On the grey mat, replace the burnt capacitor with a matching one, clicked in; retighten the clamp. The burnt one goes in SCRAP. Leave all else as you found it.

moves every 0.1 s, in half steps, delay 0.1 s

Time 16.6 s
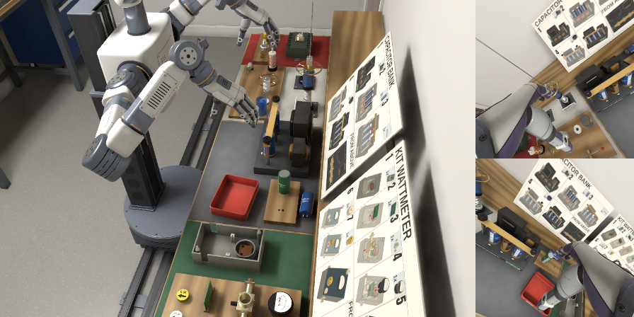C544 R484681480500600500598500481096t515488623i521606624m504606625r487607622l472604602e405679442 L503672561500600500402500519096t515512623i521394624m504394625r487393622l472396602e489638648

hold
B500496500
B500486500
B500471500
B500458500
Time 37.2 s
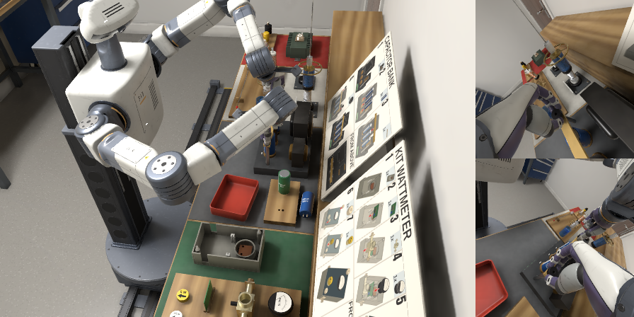C544 R507709487501600499474501596014t519533624i524561626m505562626r490542556l478541551e452674418 L517709537501600501477501403015t516469624i524440625m507438626r490458556l478458551e483644587

R506500506501414502500 L496498498498418501500e496498462
R504500507499428503500t493523491i498489496 L496500498497432502500e477472450
R504500507498438501500 L496500498497442502500e458452432
R502500506498462501500 L498498497497462502500e466464448
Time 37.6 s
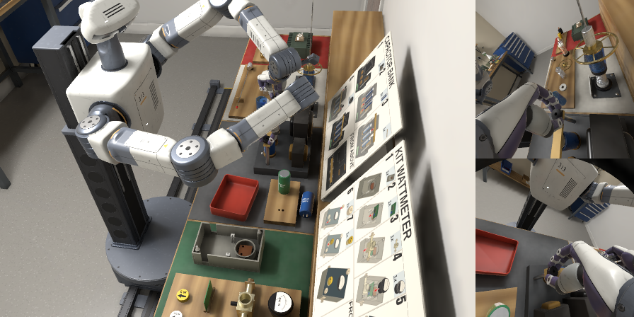C544 R507709487501600501421500562014t519533624i525561626m505563626r490543556l478542551e462675433 L517709538501600501538501408015t516470624i524440625m507438626r490457556l478458551e481641576

R502498506500484500500t493522492i497488496m500487495
hold
hold
R503500508500502500500t496516494i498492497m500490496 L498500497497502499500t499485495i499507497m499509496
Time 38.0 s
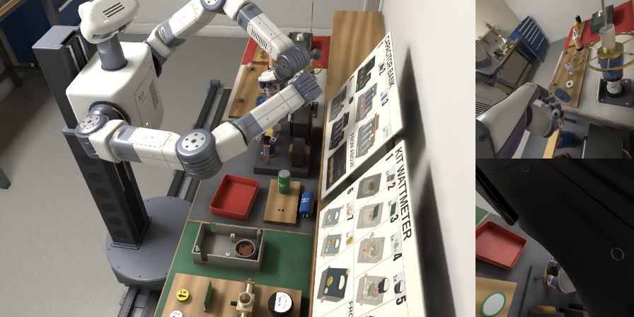C544 R507709487500600500412500547014t516533624i525561625m506564626r490543556l478542551e464675437 L517709538500600501553501415015t516470624i524441625m507438626r490457556l478458551e476636570

R503500508500506500500t499505498i500498499m500497499 L498500497497506499500t500496499i500502499m500503499e502502506
R503500508500510500500t500499500i500502500m500501500 L498500497496510501500t500501500i500499500m500499500e504502509
R503500508500520500500t500497500i500503500m500503500 L498500497497520502500t500503500i500497500m500497500e508506516
R502500506500560500500t499495500i500505500m500505500r500500501 L498500497498558501500t499505500i500494500m500494500e507502529
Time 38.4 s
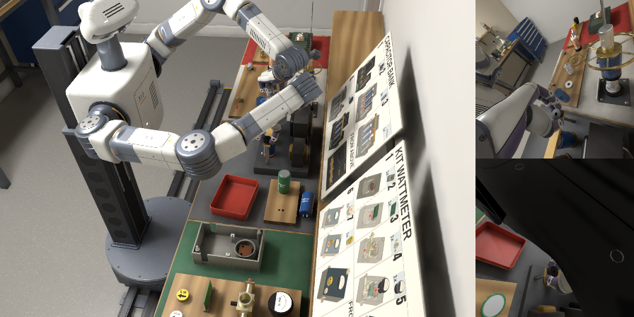C544 R507709487501600500413500550017t517532624i525562625m506565626r490543556l478542551e464675436 L517709538501600501551500414018t517471624i524439625m507437626r490457556l478458551e477636571

R499500503500600500500t498492499i499506499m500506499r500499502l500500503e453500421 L499502498498596501500t499506500i499492500m500493499r500501502l500500503
R499498498500624500500t498493499i498506499m500503499r500498506l501498505 L499500498498618501500t499504500m500495499r500502506l500501503
R496498498502628499500t499497500i499503500r500499504l501497506e423488405 L498498497500622500500t499501500m500498500r500502504l501502506e490482569
R497500499503626501500r500499506l500499503 L499498498500622500500t499499500i500499500r500502506l501501504
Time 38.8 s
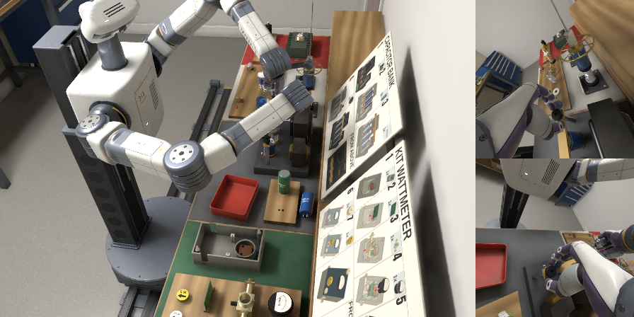C544 R508709488501600499454502589030t515524624i524569625m506570625r490542558l478542553e457674424 L517709537500600500497500400031t516477624i524431625m507430625r490458558l478459553e476634578

R501500502503624501500r500499505l500500502e422466432 L501500502500618500500r500501505l500500503
R501500502503614501500i500499500l500500502e431450454 L501500502500608500500l500500502
R498498501502604499500m500499500 L500500500500598500500
R498498501502598499500r500500501e456434491 L500500500499592498500r500500501
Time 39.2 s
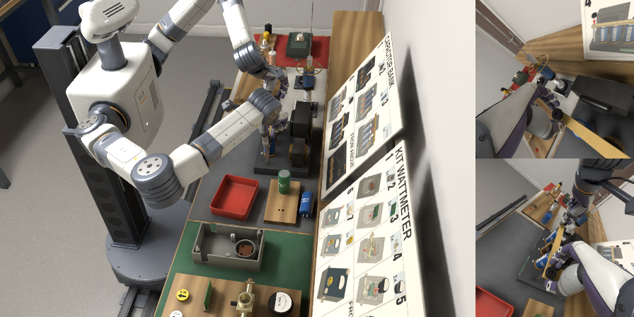C544 R508709488500600498536501593031t515524624i524570625m506570625r490540565l478540558e442668410 L517709537500600500425500434031t515476624i524430625m507430626r490460565l478460558e474632595

R500498500502594499500l501500501 L501500502497588499500r500500501l500501501
R500500500502592499500 L501500502498588501500
R499500503500594500500 L501500502500590500500e490540590
R501500502500596500500l500499501 L500502500500592500500l501500501
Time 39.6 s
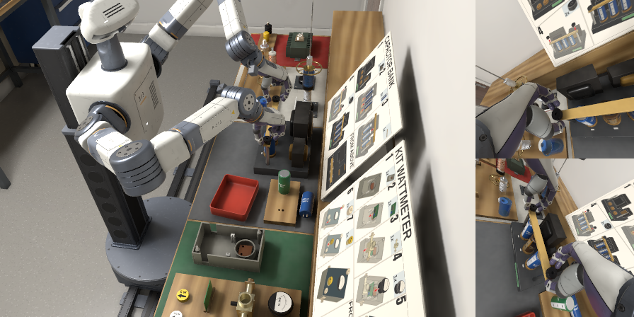C544 R507709488500600500585501552030t515524624i524569625m506569625r490540566l479540559e435656410 L517709537500600500400500491031t515476624i524430625m507430626r490460566l478461559e472638613

R501500502500598500500e522434562 L501502502500594500500
R500500500500598500500 L501502502498592501500
R502500499498598501500 L501500502498592501500
R502500499498596501500e540458586 L503502501498592501500e515582541
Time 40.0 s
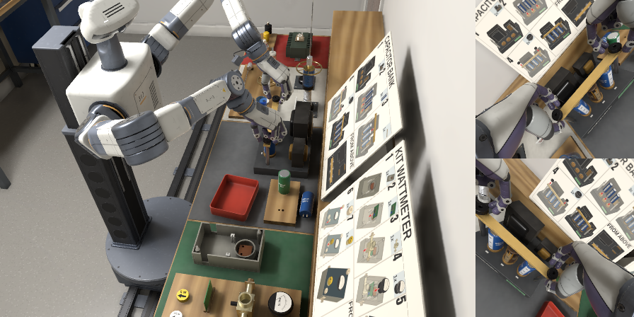C544 R507709488499600501599501489030t515524624i524569625m506569625r490540566l479539560e439643421 L516709537500600501415500553031t515476624i524430625m507430626r490460566l479461560e471648629

R502500499498598501500 L502502499498594501500e530606528
R500500500498600501500 L503502501499594503500e542618509
R501500502498606501500 L501502502499600503500e550620481
R500502500498616501500 L501502502501612502500e555600452
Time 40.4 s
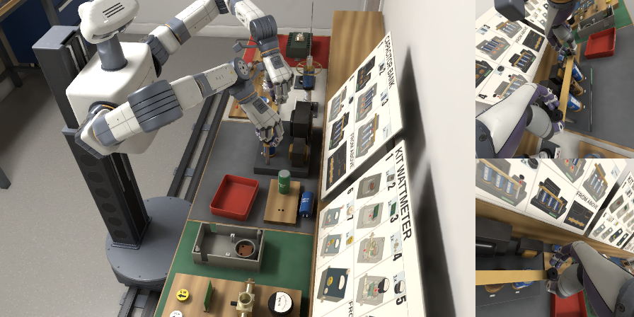C544 R508709488500600501570500429030t515524624i524569625m506569625r490540566l479539560e446636438 L516709537500600501465500593031t515476624i524430625m507430626r490460566l479461560e476666634

R498502501499598503500 L500502500498596501500
R498502501499554503500 L501502497498554501500
R497500502501518502500
R496498501
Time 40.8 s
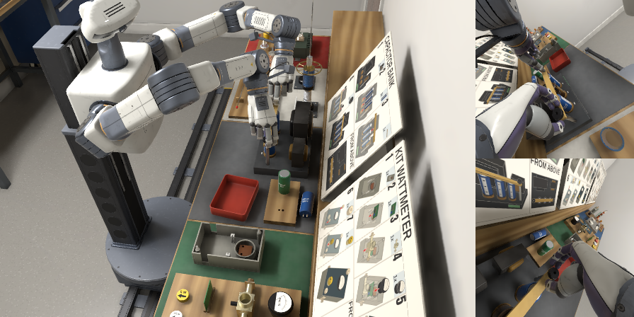C544 R508709488500600500516500401030t515524624i524569625m506569625r490540566l479539560e453637452 L517709537500600500523500597030t515476624i524430625m507430626r490460566l479461560e484680627

hold
hold
hold
R499500498 L500500500
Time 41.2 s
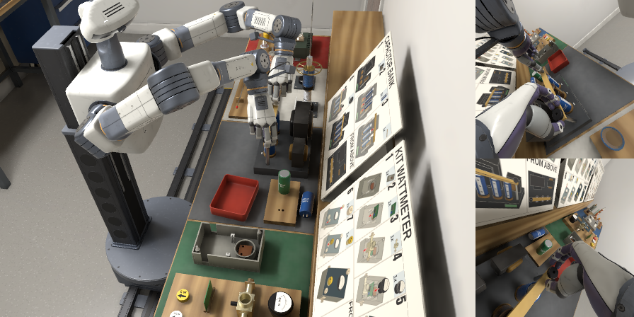C544 R507709488500600501515501401030t515524624i524569625m506569625r490540566l479539560e454637452 L517709537500600500524500597030t515476624i524430625m507430626r490460566l479461560e484680626

L500500500
hold
R500500500
hold
hold
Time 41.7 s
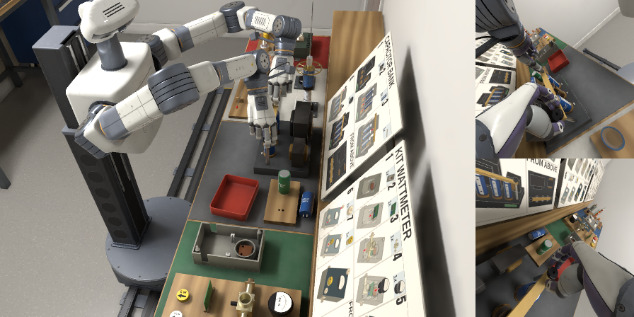C544 R507709488500600501515501401030t515524624i524569625m506569625r490540566l479539560e453637451 L517709537500600500524500597030t515476624i524430625m507430626r490460566l479461560e484680626

Rt500505500i500496500m500495500 Lt500495500i500504500m500506500
R500500500500498500500 L500500500500498500500
R500500500500496500500t500505500i500496500m500495500 L500500500500496500500i500504500m500506499
R500500500500494500500t500505500i500496500m500495500 L500500500500494500500t500501500i500505500m500506499
R500500500500494500500i500496500m500495500 L500500500500494500500m500506500
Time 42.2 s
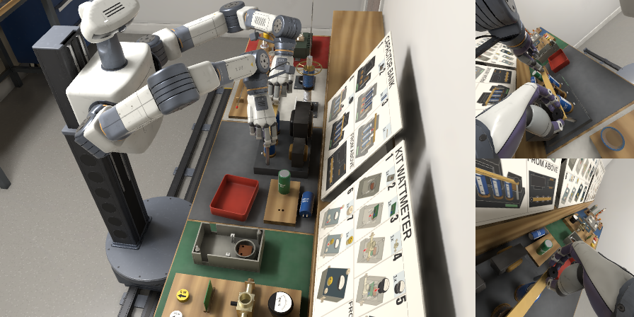C544 R507709488500600501516501401022t515528624i524566625m506564625r490540566l479539560e453637451 L517709537500600500523500597022t515472624i524434625m507436626r490460566l479461560e484680626

R500500500500492500500t500499500i500496500m501500500 L500500500500492500500i500505500
R500500500500488500500i500495500m500501499 L500500500500488500500i500505500m500499500
R500500500500478500500i500495500 L501500502500478500500i500505500
R500500500500446500500t500508498i499499499m500496499l500500499 L501500502500448500500t500496500i500501500m500503499
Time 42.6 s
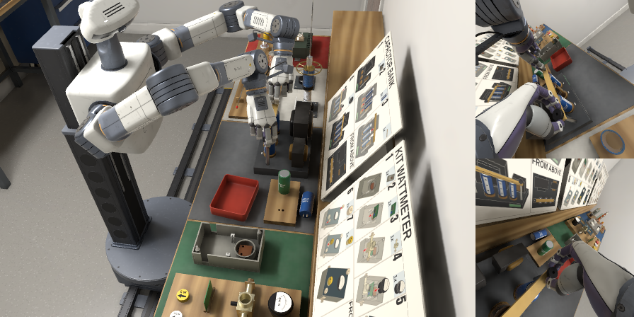C544 R507709487500600500522501402020t515528625i524562626m506564626r490540566l479539560e453637450 L517709537500600500517500599020t515474624i524439626m507440626r490460566l479461560e483680627

R498500501500414500500t500513497i499497498m500493498r500500498l501500498e467496438 L501500502500418500500t501490498i499503498m499507498r500500498l500500498e467462541
R498500501500398500500t500511498m500494499r500500497l501500497 L498500501500402500500t501485496i498506497m499509497r500500497
R498500501500396500500t500511497i499495498m500494498 L498500501500398500500t502483495i498508497m499510496l501500497
R500500500500396500500t500512496i499494498m500493497r500500497l501500497e456526407 L500500500500398500500t502483495i498510497m500511496r500500497
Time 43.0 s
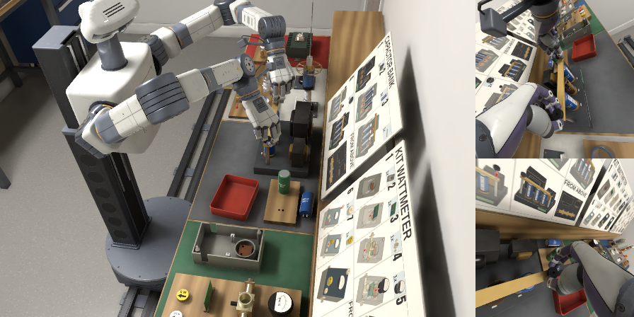C544 R507709488499600500567501426017t516530624i524561625m506563625r490540564l479539558e447636439 L517709537499600501469499595017t515471624i524439625m506440626r490460565l479461558e478674634

R499500498500394500500t500514496i499493498m500492497r500500497 L500500500500398500500r500500497l501499497
R499500498502394499500t500517495i499493498m499491497l501500497e454546408 L499500498502396499500r500500497e507444464
R499500498502396499500t500519494i499492497m499490496r500500497 L499500498502398499500i499509497m499510495r500500497l500500498
R501500497502402499500l500500498 L497498499502404499500r500500497l500500498e520446436
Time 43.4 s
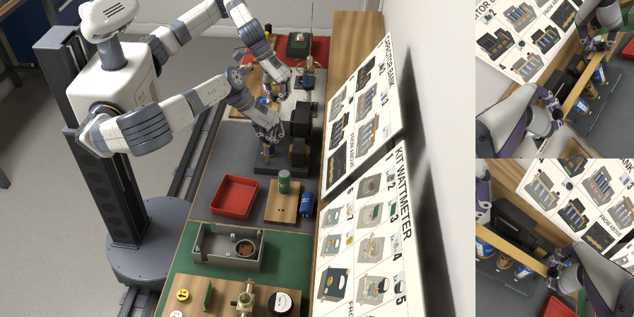C544 R507709488499600499599501488016t516530624i524561625m506562625r491540561l480539555e439643421 L517709537499600500415499553016t515471624i524440625m507440626r490460561l479460555e477666632

R502500499502406499500r499501497l500501498 L499500498502408499500
R502500499503408501500t499518494i498492498 L499500498502408499500i498508497r500499498l500499498e524456420
R502500499503408501500e512586468 L498498497502410499500
R503500498501408502500i498493498r500501499l500501499 L498498497500410500500
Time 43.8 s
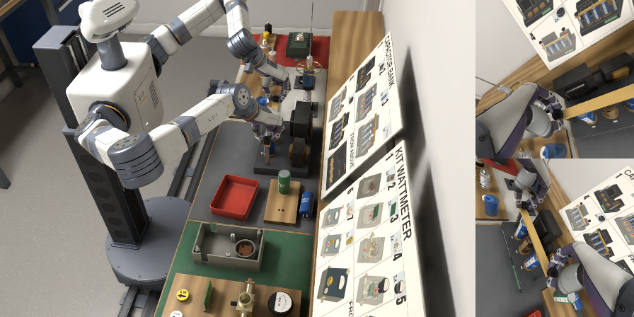C544 R507709488500600499585501552015t517531624i524560624m506562625r490540558l479540552e435655410 L517709537500600499400500491016t514471624i524440625m506441625r490460558l479460553e482657619

R503500498501402502500 L498500497501406502500r499499499l500499499e508454406
R503500498501398502500 L498500497501402502500e488424395
R503500498503390501500t498519494r500501499l500501499 L498500497503394501500e476416387
R503500498501380502500 L499500496503384501500t502484495m500511495r500499499e476438387
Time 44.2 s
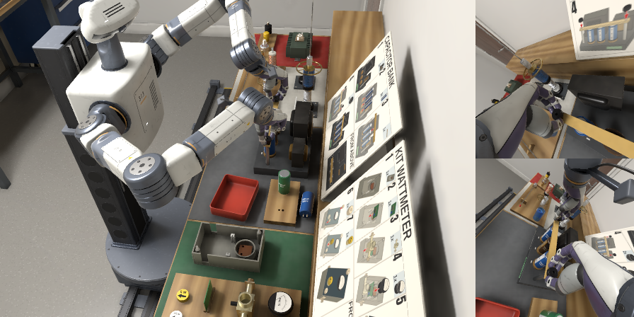C544 R507709488500600498535502594015t517530624i524560625m506561625r490541557l479541552e441669410 L517709538500600499426499433016t514471624i524440625m506440625r490459557l478459552e483647601

R504500499501374502500 L501498497501376502500e485468397
R504500502501370502500t497517494r499502499 L501498497500374500500
R504500502501402502500 L501498494500404500500
R504500502499448503500 L501500494500450500500
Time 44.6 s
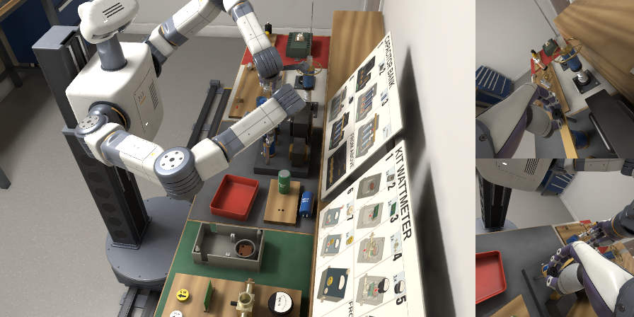C544 R507709487502600500453501588015t517531624i524561625m506562625r490542556l478541551e456675423 L517709538501600500499500400016t514471624i524440625m506440625r490458556l478458551e480640582

hold
hold
Rt496516495 Lt502485495r500499499
Rt498508498i499496499m500495498 L502500496498502501500t501493498i499504499m500506498r500499500
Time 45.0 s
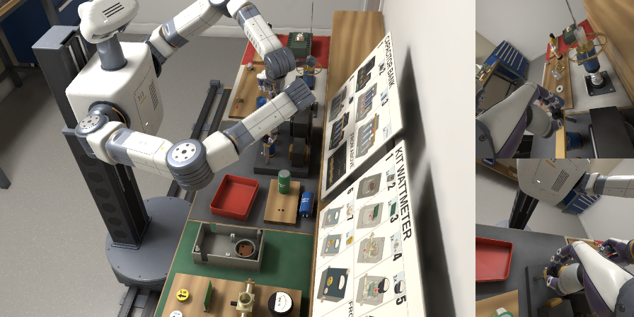C544 R507709487501600500434501575015t517531624i524561625m506562625r490543556l478542551e460675428 L517709538501600500521500402016t514470624i524439625m506440625r490458556l478458551e482642580

R502500503500504500500t500499500i500501500m500501500 L502500496498506501500t500501500i500499500m500499500r500501500
R502500503500510500500t500498500i500502500m500502500 L502500496498510501500t500502500i500498500m500498500r500501500
R503500501501522502500t500496500i500504500m500504500 L502500496500520500500t500504500i500496500m500496500
R503500501501556502500t499495500i500507500m500506500r500498502l500499502 L501500497500552500500t500506500i500493499m500492499r500501502l500501501e488482515
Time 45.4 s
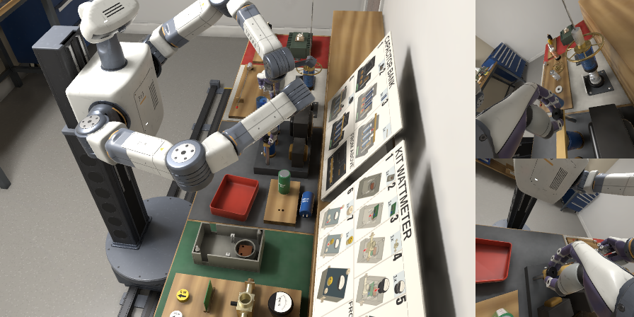C544 R507709488501600500437501578020t518528625i524563625m506563625r490543556l478542551e459675428 L517709537501600500516500401020t514472624i524437626m506437626r490458556l478458551e482641580

R500502500500590500500t498495500r500499504l500499503 L500500500501588502500t500503500i500493500m500492499r500501504l501503503
R497500499500610500500t498498500i500503500r500498507l501497504e429484422 L497498499500608500500i500496500l500502505
R497498499500616500500l501499505 L497498499500612500500m500499500r500500506l500500504e481480570
R498498501502616499500r500500504 L500498500500610500500r500500505l500500503
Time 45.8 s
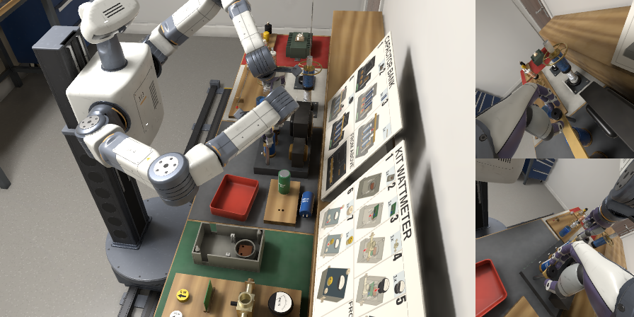C544 R507709487501600499494501600030t516524625i524569625m506569625r490541561l479539554e451674417 L517709537500600500457500410031t514476624i524430625m506429625r490459560l478461555e479638587

R499500503502612499500m501500500r500500502l500500503e435450459 L501500502500606500500r500500504
R498500501503606501500r500500502e447438477 L500500500500600500500l500500502
R500498500502598499500l500500502 L498500501500594500500r500500502l500500502
R498498501502594499500r500500502e476432511 L498500501500592500500e486526591
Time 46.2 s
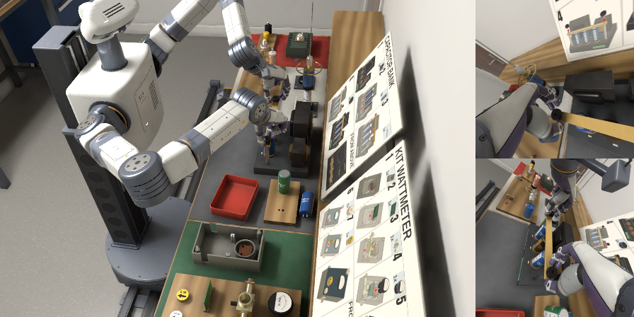C544 R507709487499600499564501577030t516524625i524569625m507569625r490541564l478539558e438665408 L517709537500600500408500461030t514476624i524431625m506430625r490460565l478461558e476637603

R501500502502594499500r500499501 L501500502498588501500l501500501
R501500502500596500500r500499501 L501500502498590501500
R501500502500598500500 L501502502498594501500e486550584
R501500502500602500500 L501502502500598500500
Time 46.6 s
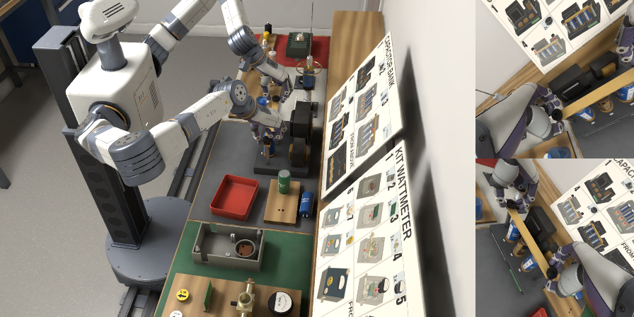C544 R507709487499600500597501522030t516524625i524569625m507569625r490540566l478539559e436652412 L517709537499600500403499523030t514476624i524431625m506430625r490460566l479461559e474644621

R502500499500602500500e537444578 L501500502498598501500
R500500500498598501500 L503500501498594501500
R500498500498598501500 L503500501498592501500e514572529
R500500500498600501500 L502502499498594501500e530596513
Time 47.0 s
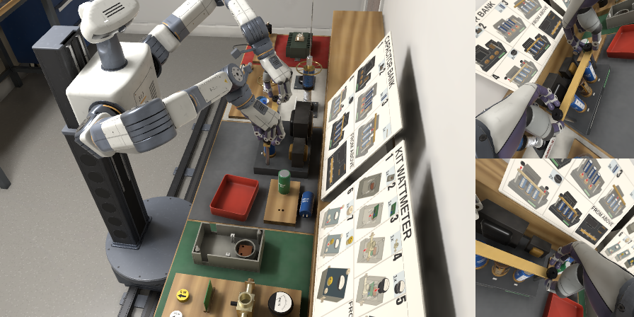C544 R507709488500600501590501456030t516524625i524569625m507569625r490540566l478539559e442642426 L517709537500600501438499578030t514476624i524431625m506430625r490460566l479461559e472655633

R502500499498602501500 L503502501498596501500e538600496
R501502502499608503500 L501502502499604503500
R498502501499608503500e543502584 L500500500499606503500
R498502501499576503500 L499500496498574501500
